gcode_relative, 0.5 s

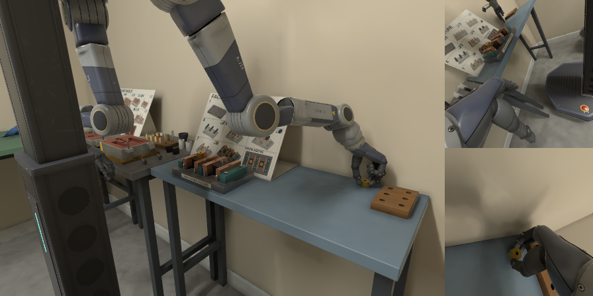R 594 -417 842, 0 0 -100, 72 -69 0, 19, tips 15 30 124, 24 65 125, 7 62 125, -10 40 62, -21 39 56. L 53 321 837, 0 0 -100, -70 71 0, 96, tips 15 12 123, 21 -106 124, 4 -106 125, -13 -107 122, -28 -104 102. Base. Camera -251 -640 1203, 68 67 -30, 69 -72 -4

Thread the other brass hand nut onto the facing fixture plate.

T1 G91 G1 X0.2 Y0.4 Z8.9 A0.0 B0.0 C0.0 S3.6
T1 M100 (ring) 0.1 0.8 -2.6
T1 M100 (little) -0.6 0.1 -1.5
